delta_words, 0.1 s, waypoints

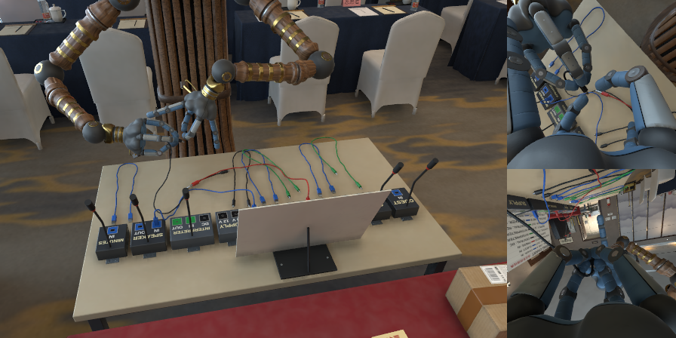R -294 769 1216, 99 15 6, 9 -84 53, 5, tips 0 -11 177, 11 -2 179, 3 14 178, -14 0 178. L -261 758 1238, -56 82 -12, -20 0 98, 26, tips 0 23 163, 141 0 162, 0 -23 163, -141 0 162. Base. Camera 965, 0 60 80, 100 0 0

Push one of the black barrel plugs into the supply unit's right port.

R up 2 away 2 tipaway 13 cw 9 tipleft 3 close 5t501524482i458502464m490461468r537499471 L right 8 up 24 away 40 tipaway 0 close 1t500499500i506500494m500501500r495500496 B500500500
